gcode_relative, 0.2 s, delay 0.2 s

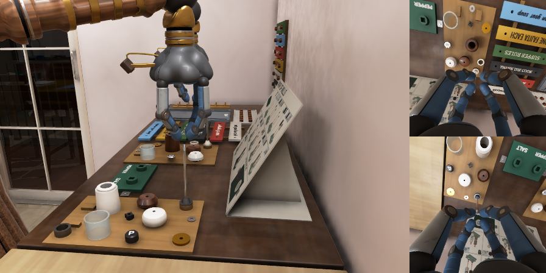R 738 -155 199, 1 0 -100, 50 87 0, 21, tips 0 -20 179, 20 0 179, 0 20 179, -20 0 179. L 686 274 199, 0 0 -100, -82 58 0, 21, tips 0 20 179, 20 0 179, 0 -20 179, -20 0 179. Base. Camera 862 -802 390, -11 95 -30, 99 11 -1

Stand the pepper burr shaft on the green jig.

T1 G91 G1 X0.5 Y-0.1 Z-24.0 A0.0 B0.0 C0.0 S20.8
T2 G91 G1 X14.8 Y-0.3 Z0.3 A-0.1 B0.1 C-6.4 S20.8
